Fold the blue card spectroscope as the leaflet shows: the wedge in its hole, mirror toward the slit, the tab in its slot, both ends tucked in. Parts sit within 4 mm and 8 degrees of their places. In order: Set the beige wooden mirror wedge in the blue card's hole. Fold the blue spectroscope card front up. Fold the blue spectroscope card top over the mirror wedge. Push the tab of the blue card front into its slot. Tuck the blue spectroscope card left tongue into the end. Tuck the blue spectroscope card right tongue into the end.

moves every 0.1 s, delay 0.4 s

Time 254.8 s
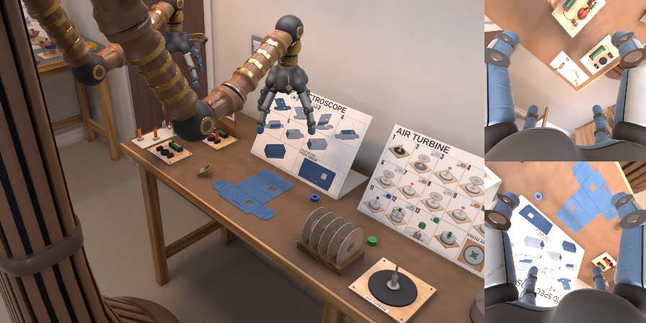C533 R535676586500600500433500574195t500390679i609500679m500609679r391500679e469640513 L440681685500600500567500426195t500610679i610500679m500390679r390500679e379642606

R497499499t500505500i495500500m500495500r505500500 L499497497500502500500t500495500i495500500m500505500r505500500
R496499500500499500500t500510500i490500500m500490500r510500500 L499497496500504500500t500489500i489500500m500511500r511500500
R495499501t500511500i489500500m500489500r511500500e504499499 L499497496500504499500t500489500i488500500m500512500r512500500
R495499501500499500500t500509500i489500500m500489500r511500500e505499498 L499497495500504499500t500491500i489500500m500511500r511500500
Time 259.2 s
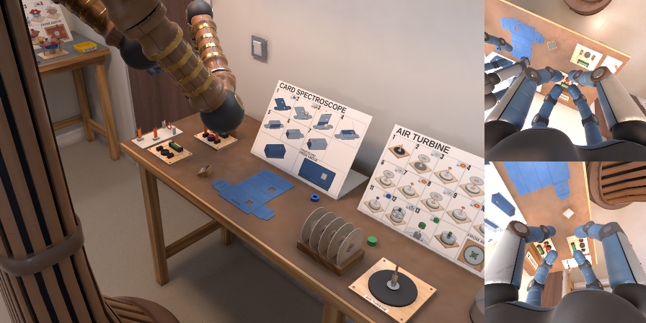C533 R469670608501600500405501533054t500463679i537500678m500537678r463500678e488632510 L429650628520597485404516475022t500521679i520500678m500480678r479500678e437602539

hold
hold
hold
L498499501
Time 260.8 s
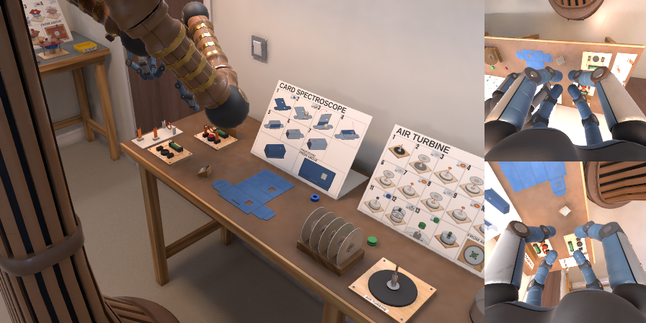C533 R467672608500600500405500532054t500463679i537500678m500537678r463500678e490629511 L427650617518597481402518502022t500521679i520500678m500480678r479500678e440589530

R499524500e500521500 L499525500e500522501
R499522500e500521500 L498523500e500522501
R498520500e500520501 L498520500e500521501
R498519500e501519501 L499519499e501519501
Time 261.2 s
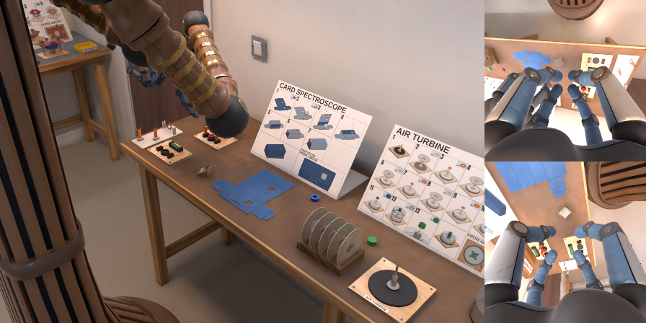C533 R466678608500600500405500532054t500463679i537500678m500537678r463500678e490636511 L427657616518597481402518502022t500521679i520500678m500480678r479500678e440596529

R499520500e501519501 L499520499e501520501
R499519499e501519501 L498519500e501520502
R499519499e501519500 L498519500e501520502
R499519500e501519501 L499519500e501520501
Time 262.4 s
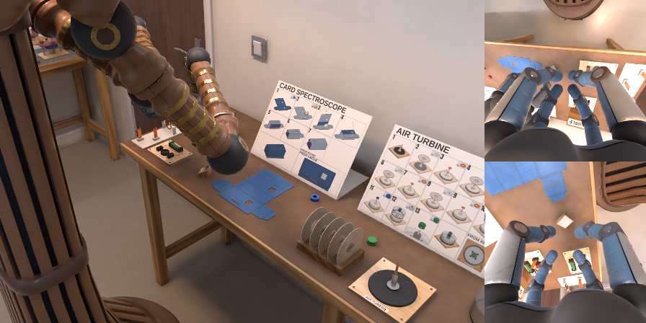C533 R466708608500600500405500532054t500463679i537500678m500537678r463500678e490663511 L427686616518597481402518503022t500521679i520500678m500480678r479500678e440623529

R499518500e500519501 L498519499e501519501
R499518500e501519501 L499519499e501519501
R499517500e502519501 L499518500e501520501
R499514500e502518503 L499513500e502519502
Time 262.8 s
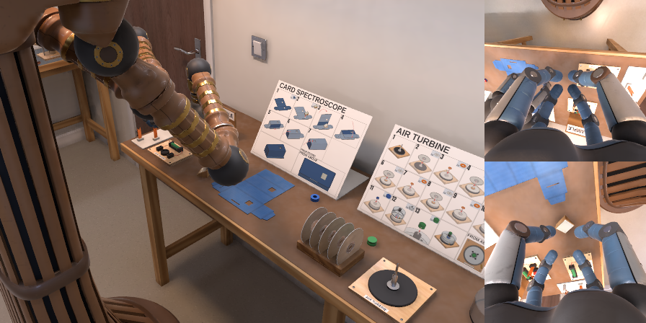C533 R467717608500600500405500532054t500463679i537500678m500537678r463500678e490672511 L427695616517597481402518503022t500521679i520500678m500480678r479500678e440632529

R499508500e502512502 L499508500e502513502
R498503500e501505501
Re501500501 L498501500
hold
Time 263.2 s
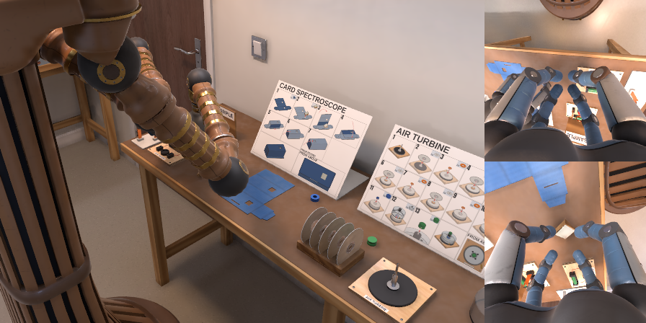C533 R467725608500600500405500532054t500463679i537500678m500537678r463500678e490681511 L427703616517597481402518503022t500521679i520500678m500480678r479500678e440641529

hold
hold
hold
L499499501500499500500
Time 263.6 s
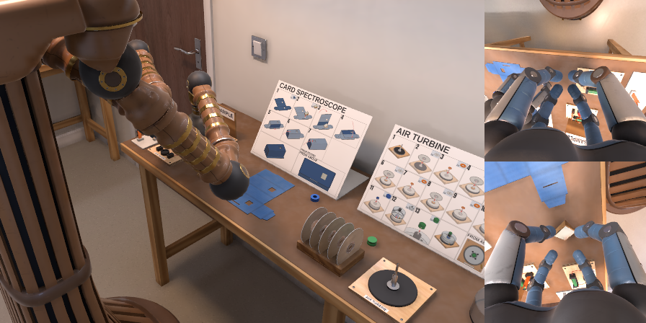C533 R466726608500600500405500532054t500463679i537500678m500537678r463500678e491684511 L427705616517597481402518503022t500521679i520500678m500480678r479500678e441644529

L499499502
L499498504501498499500
L500497506501497499500
L501497507501496500500e500502505
L501496509502496500500e499504505
L500495511502495499500e502503507
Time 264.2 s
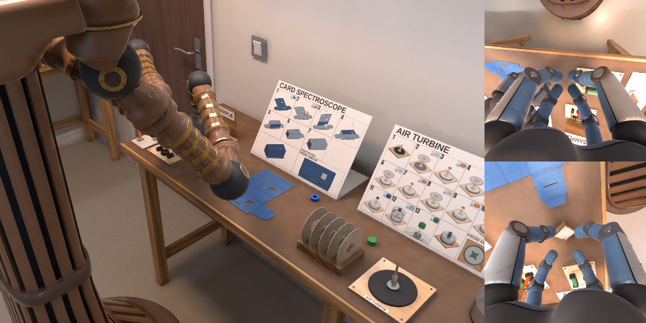C533 R466726608500600500405500532054t500463679i537500678m500537678r463500678e491684511 L427705617517597481402518502022t500521679i520500678m500480678r479500678e441644530

L501494512502494498500e503503510
L502493514502493498500e502503510
L502492516502492499500e502503511
L501492518503492499500e503503512
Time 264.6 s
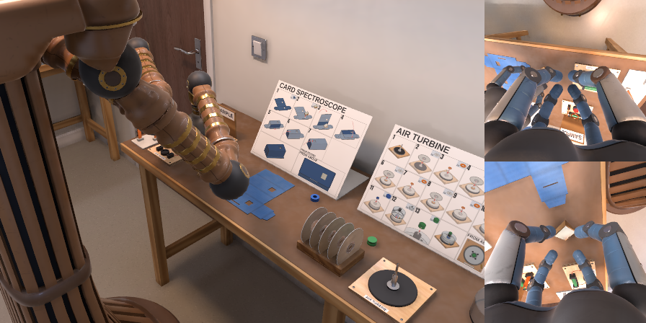C533 R466726608500600500405500532054t500463679i537500678m500537678r463500678e491684511 L428703620519597484402519498022t500521679i520500678m500480678r479500678e441645531

L501491519503491498500e503504512
L501489520503490497500e502504514
L501488521503490497500e502504514
L501488522503489498500e502504515
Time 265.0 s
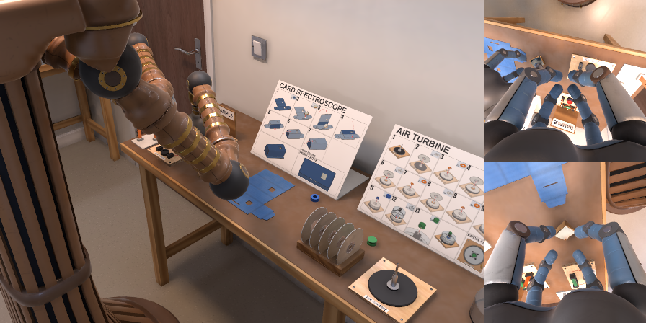C533 R466726608500600500405500532054t500463679i537500678m500537678r463500678e491684511 L430700627522597489403521487022t500521679i520500678m500480678r479500678e442646536

L501487524503488497500e503505516
L501485525504488496500e502505517
L500484526504487496500e501505517
L499483526504487496500e501505518
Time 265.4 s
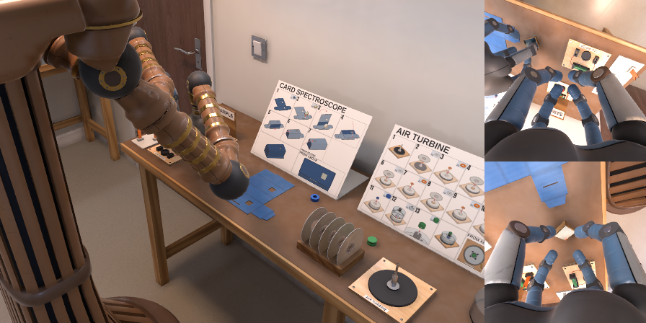C533 R466726608500600500405500532054t500463679i537500678m500537678r463500678e491684511 L431696636526596496406525474022t500521679i520500678m500480678r479500678e443648541

R499500499 L499481527504487496500e501506519
L498480527504486495500e500507520
L498479527504485494500e499506520
L498478528504485494500e498506521
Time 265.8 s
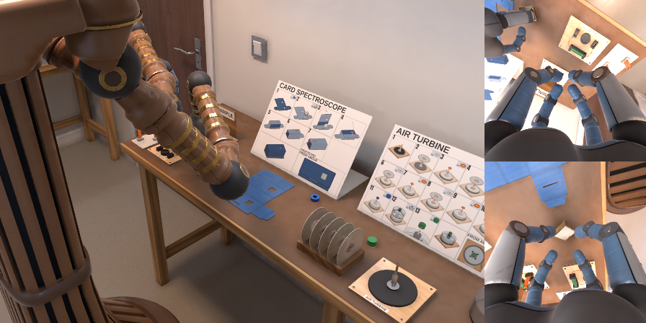C533 R466726609500600500405500532054t500463679i537500678m500537678r463500678e491684511 L432689648530595506414530458022t500521679i520500678m500480678r479500678e444650549

L497477528504485494500e497507522
L496477527503485493500e498507522
L496476527503485493500e497507523
L496475527504485492500e495508522
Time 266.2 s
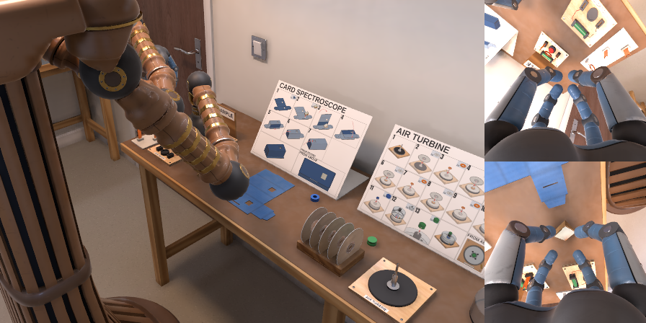C533 R466726608500600500405500532054t500463679i537500678m500537678r463500678e491684511 L432680660534592518427538443022t500521679i520500678m500480678r479500678e445652558

L495474525504485492500e494508522
L495473524503485491500e494508522
L495473524503485491500e493509523
L494473523503485491500e492509523
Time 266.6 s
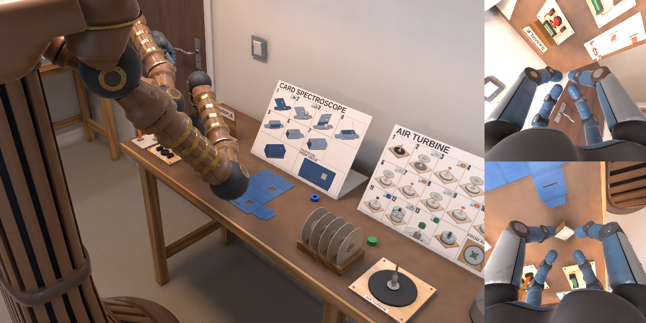C533 R466726608500600500405500532054t500463679i537500678m500537678r463500678e491684511 L432670673537588530447546429022t500521679i520500678m500480678r479500678e444655568

L494473521503485490500e491509522
L495473520503486489500e489510522
L495473519503486489500e488510522
L495473517502487489500e487510522
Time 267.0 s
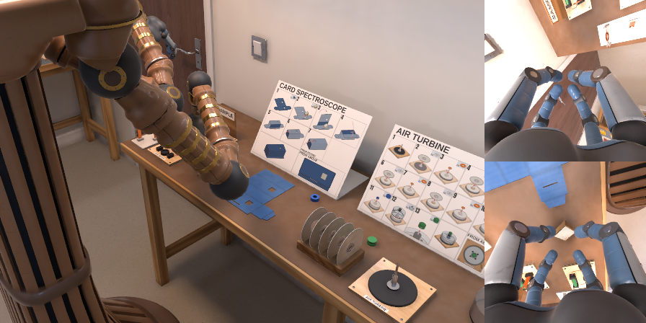C533 R466726608500600500405500532054t500463679i537500678m500537678r463500678e491684511 L430658685539582542471554421022t500521679i520500678m500480678r479500678e442658579

L495474515502487488500e486510522
L496475514502487488500e485511521
L496477513501488488500e484511520
L497478511501489487500e483510520
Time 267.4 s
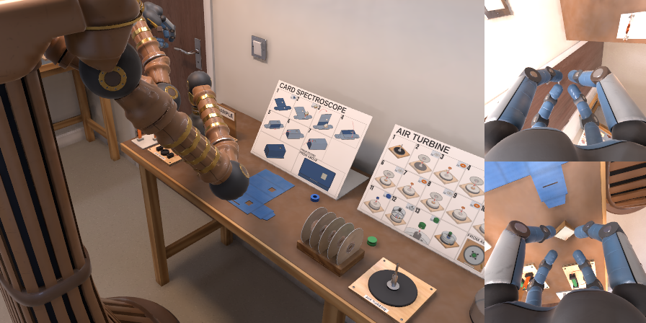C533 R466726608500600500405500532054t500463679i537500678m500537678r463500678e491684511 L429647694540576552494558419022t500521679i520500678m500480678r479500678e438662590

L497479509501489487500e481512519
L497480508500489487500e480512519
L498482508499490487500e479511519
L497484507499490487500e477512518
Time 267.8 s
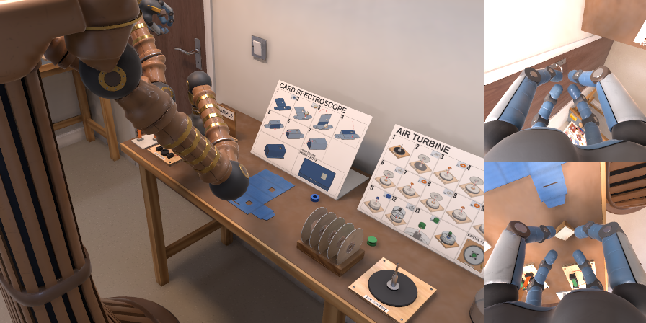C533 R466726609500600500405500532054t500463679i537500678m500537678r463500678e491684511 L427634703540568562524557422022t500521679i520500678m500480678r479500678e432665600

L496486505499491487500e475513518
L495488504499491487500e474513517
L493491504499492488500e473513516
L491493504499493489500e473512515
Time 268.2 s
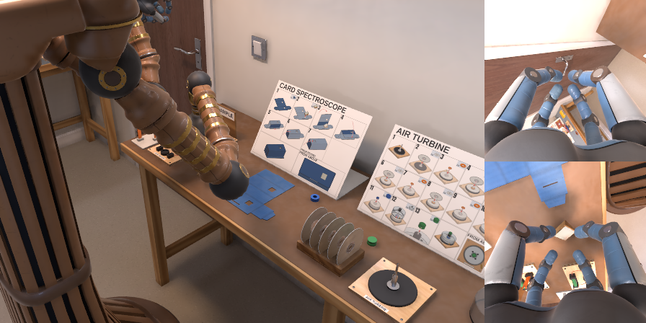C533 R466726609500600500405500532054t500463679i537500678m500537678r463500678e491684511 L427626707541561568547549427022t500521679i520500678m500480678r479500678e424669610

L489495503498493489500e472512513
L488497501498494490500e471512512
L488499500498494491500e471512510
L487500500498495491500e471512508
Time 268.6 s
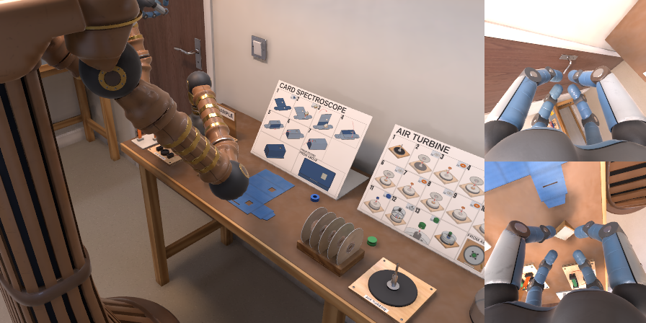C533 R466726609500600500405500532054t500463679i537500678m500537678r463500678e491684511 L425620710541556572566537434022t500521679i520500678m500480678r479500678e413674618

L487500499498495491500e471511507
L488502498497496491500e472510506
L490502497497497491500e473510504
L493503495497497491500e473509503
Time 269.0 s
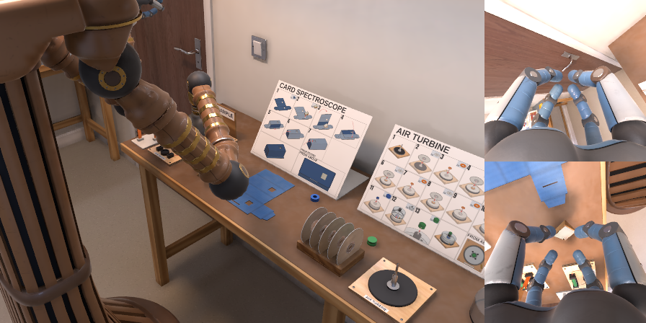C533 R466726609500600500405500532054t500463679i537500678m500537678r463500678e491684511 L420619712541553574577523441022t500521679i520500678m500480678r479500678e401679624

L496503493496498492500e474508503
L500502492496499492500e476506503
L504501490496500492500e478505503
L508501488496502493500e479504504
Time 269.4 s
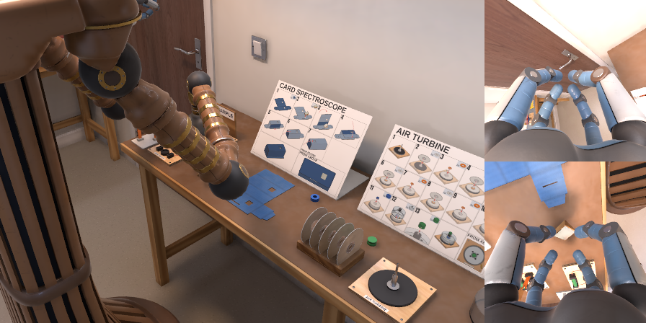C533 R466726609500600500405500532054t500463679i537500678m500537678r463500678e491684511 L415620712543550575583510446022t500521679i520500678m500480678r479500678e389683628

L513501487496505495500e480501506
L518499487497507497500e482499508
L523497486499510500500e483497511
L527496486501514503500e483494514
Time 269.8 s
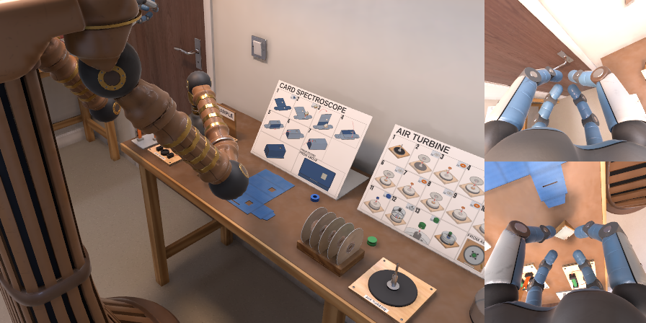C533 R466726609500600500405500532054t500463679i537500678m500537678r463500678e491684511 L415622709547550573585496448022t500521679i520500678m500480678r479500678e378686629

L529496487504517507500e484491517
L531496488507521510500e484488520
L532496489510524513500e484486522
L531498490513526515500e483483524
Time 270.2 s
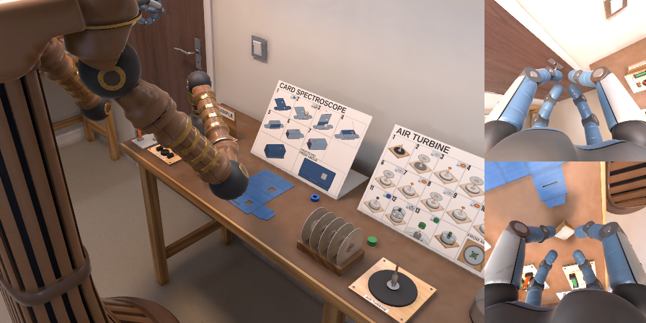C533 R466726609500600500405500532054t500463679i537500678m500537678r463500678e491684511 L423622703555551566580490440022t500521679i520500678m500480678r479500678e370686633

L529501490514527516500e482482524
L526505491514527517500e481481523
L522508491513527517500e480480522
L518512491512527516500e478480520
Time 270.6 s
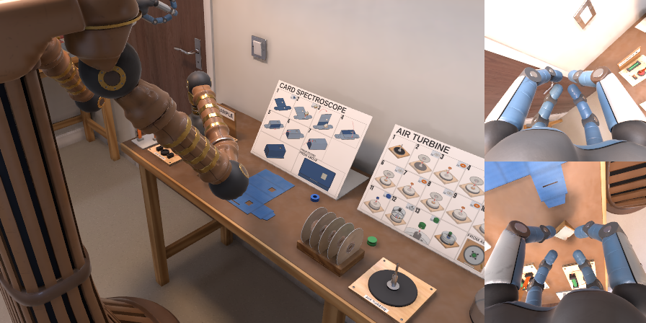C533 R466726609500600500405500532054t500463679i537500678m500537678r463500678e491684511 L435621698564554555563504423022t500521679i520500678m500480678r479500678e363681642

L514515492511526515500e477480519
L509518493510524515500e477480517
L505519495510522514500e477480516
L501519497509520513500e476480514
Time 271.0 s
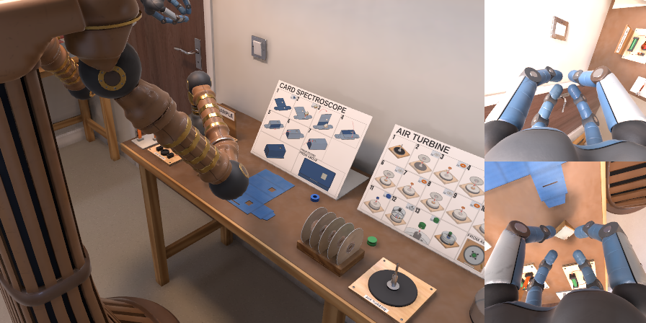C533 R466726609500600500405500532054t500463679i537500678m500537678r463500678e491684511 L449624693568562539519537409022t500521679i520500678m500480678r479500678e355673652

L498519498509517512500e476480513
L496517500509514510500e475479511
L494515502509512509500e476479510
L493513504510510508500e477479509
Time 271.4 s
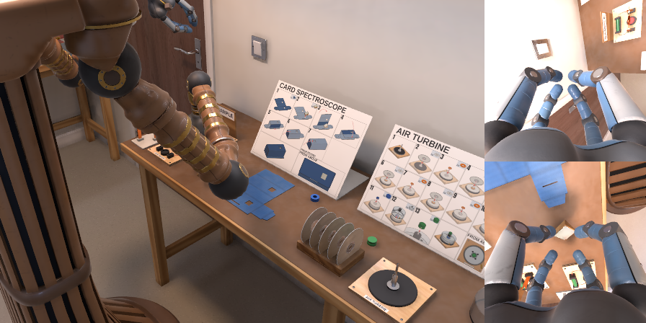C533 R466726609500600500405500532054t500463679i537500678m500537678r463500678e491684511 L453633690565572526477551417022t500521679i520500678m500480678r479500678e344664660

L492512505511507507500e477480508
L491510505511506507500e477480507
L490509504511505506500e478482504
L490509504511504505500e478482503
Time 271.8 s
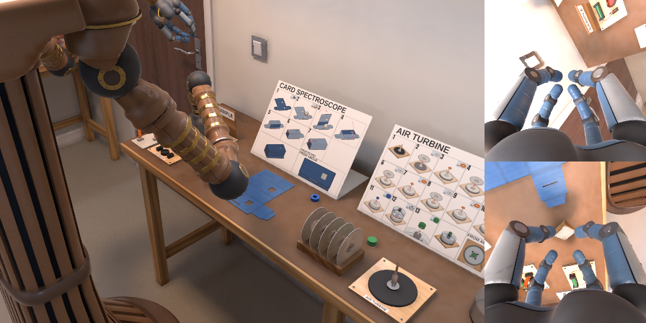C533 R466726609500600500405500532054t500463679i537500678m500537678r463500678e491684511 L451642691558578523451556433022t500521679i520500678m500480678r479500678e333656665

L490508504511504505500e479482503
L489508504510504505500e480482502
L489508502509504505500e480483501
L488508501509503504500e481485499
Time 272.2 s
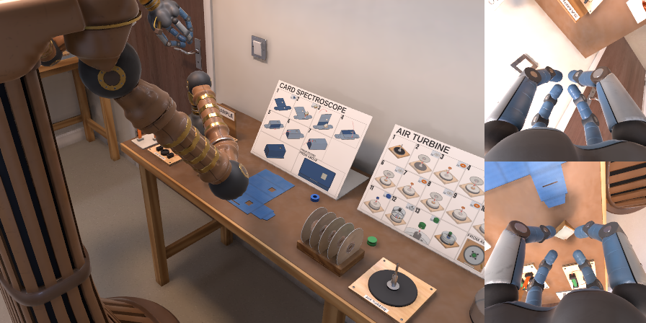C533 R466726609500600500405500532054t500463679i537500678m500537678r463500678e491684511 L447648694553579531440561448022t500521679i520500678m500480678r479500678e322647667

L488508501509504504500e482484499
L488509500508504504500e483486498
L488509500506503504500e485487498
L488508499506503504500e486486498
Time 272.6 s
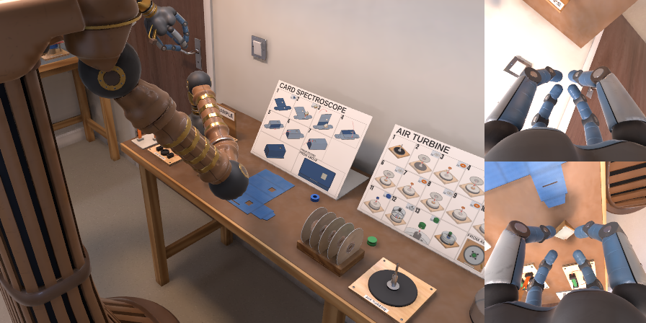C533 R466726609500600500405500532054t500463679i537500678m500537678r463500678e491684511 L443652697549577540433563461022t500521679i520500678m500480678r479500678e313639668

L488508498505504504500e486487498
L488508498505504504500e487489497
L489508497504503504500e489489498
L490507497504502504500e489489499
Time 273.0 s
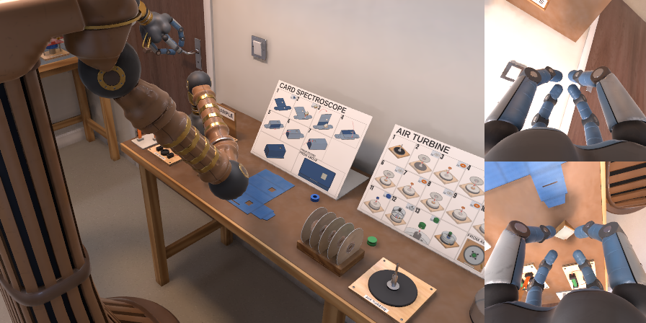C533 R466726609500600500405500532054t500463679i537500678m500537678r463500678e491684511 L437657698547574548427563474022t500521679i520500678m500480678r479500678e304633667

L491507497503503503500e491491498
L491506497503503503500e491493497
L491505497503502502500e493493497
L493505497502502502500e494494498
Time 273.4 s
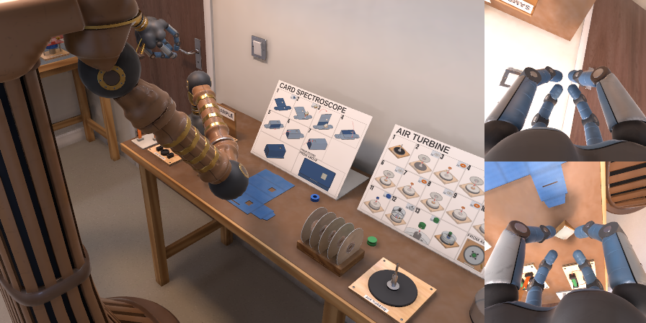C533 R466726609500600500405500532054t500463679i537500678m500537678r463500678e491684511 L432661699545573551422560483022t500521679i520500678m500480678r479500678e298628666

L494504497501501502500e496493500
L495503498501501502500
L496502498501501501500
L497501497
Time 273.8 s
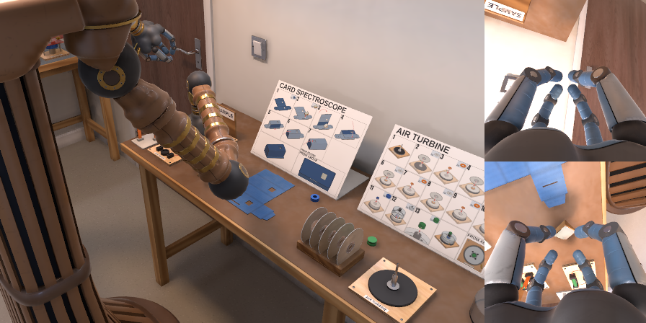C533 R466726609500600500405500532054t500463679i537500678m500537678r463500678e491684511 L428664698545572553419558489022t500521679i520500678m500480678r479500678e293624665

L498500497
L499499498501501501500
hold
L500499498500500500500
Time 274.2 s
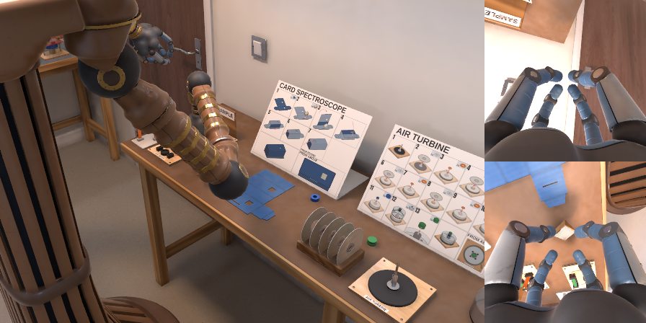C533 R466726609500600500405500532054t500463679i537500678m500537678r463500678e491684511 L426666698544572554418556491022t500521679i520500678m500480678r479500678e291622664

hold
hold
hold
hold
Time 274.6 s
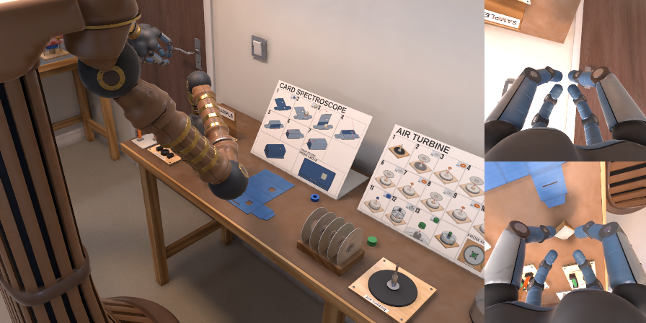C533 R466726609500600500405500532054t500463679i537500678m500537678r463500678e491684511 L425666698544572554417556493022t500521679i520500678m500480678r479500678e291622663

L502499497
hold
L501499497
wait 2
R500505500e507495502
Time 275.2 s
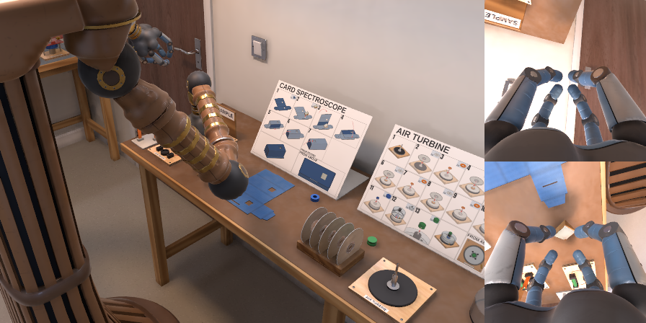C533 R466726609500600500405500532054t500463679i537500678m500537678r463500678e491684511 L426666697544572554417556492022t500521679i520500678m500480678r479500678e291622664

R500511502e514490503
R501513503e516488504
R500512502e514488504
R500507500e509492503
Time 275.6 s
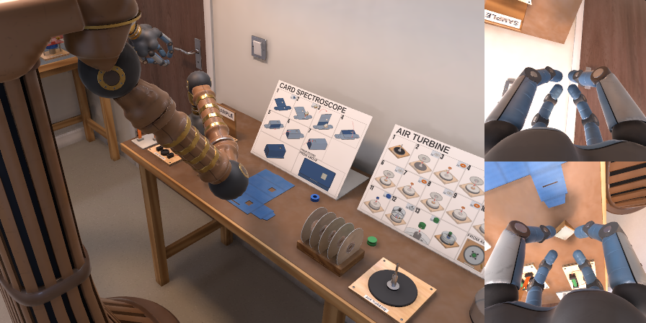C533 R466727609500600500405500532054t500463679i537500678m500537678r463500678e491684511 L426666697544572554417556492022t500521679i520500678m500480678r479500678e291622664

hold
hold
hold
hold
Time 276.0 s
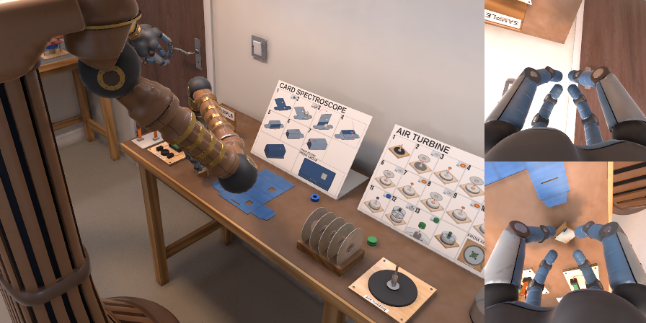C533 R466732610500600500405501532054t500463679i537500678m500537678r463500678e497680512 L426666697544572554417556492022t500521679i520500678m500480678r479500678e291622664

hold
R501499498
hold
hold
hold
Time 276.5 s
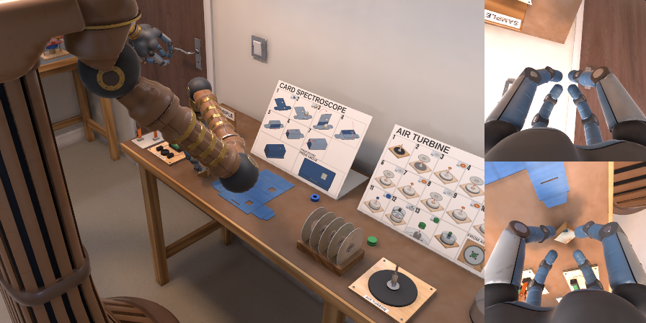C533 R466732610500600500405500532054t500463679i537500678m500537678r463500678e498679512 L426666697544572554417556492022t500521679i520500678m500480678r479500678e291622664

R500510499
R500520498
R500520498
R500516499
R500513499
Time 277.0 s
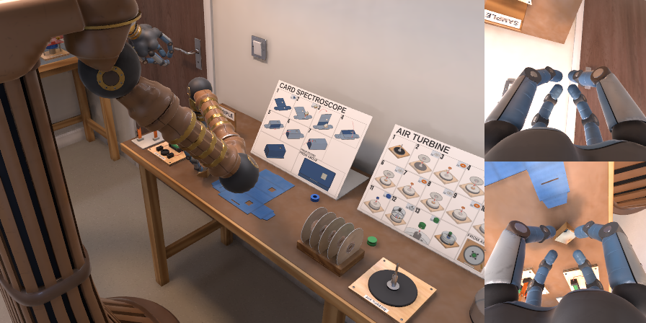C533 R466732610500600500405500532054t500463679i537500678m500537678r463500678e498679512 L426666697544572554417556492022t500521679i520500678m500480678r479500678e291622664

R500510498
R500509498
Ri501500501m500501501
Rr499499501
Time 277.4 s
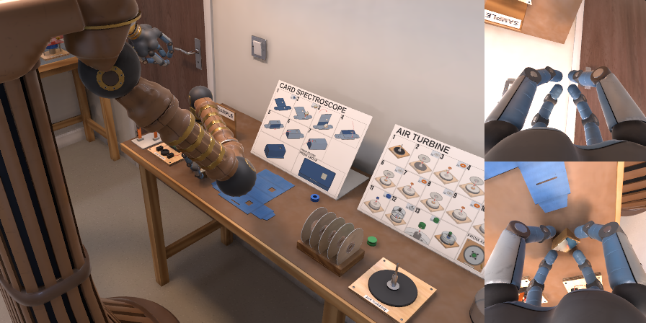C533 R466741610500600500405500532054t500463679i537500678m500537678r463500678e496681510 L426666697544572554417556492022t500521679i520500678m500480678r479500678e291622664

hold
R500508498t500499501
R500503498r498499501
R500499498t500501501i499500501m500499501r501499501
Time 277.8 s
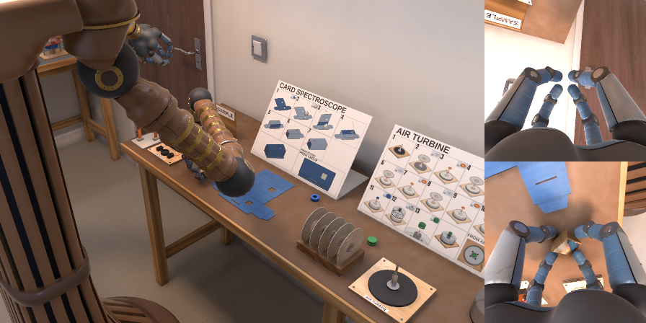C533 R467742610501600500405501532054t500463678i537500678m500537678r463500678e495681510 L425666697544572554418556492022t500521679i520500678m500480678r479500678e291622664

R500499498t500507501i493500501m500493501r507500501
R499499498t500512500i488500500m500488500r512500500
Rt500504498i495500498m500495498r505500498
Rt500507497i490500496m500490496r510500496
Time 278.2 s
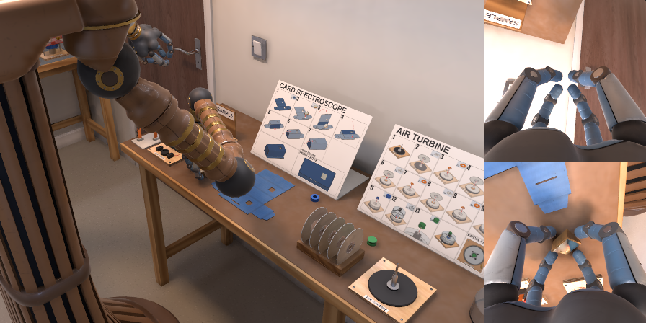C533 R467741610500600500405500532054t500463679i536500679m500537679r463500679e495681510 L426666697544572554417556492022t500521679i520500678m500480678r479500678e291623664

Rt500508496i489500495m500488495r511500495
Rt500508498m500489496
hold
Ri490500496
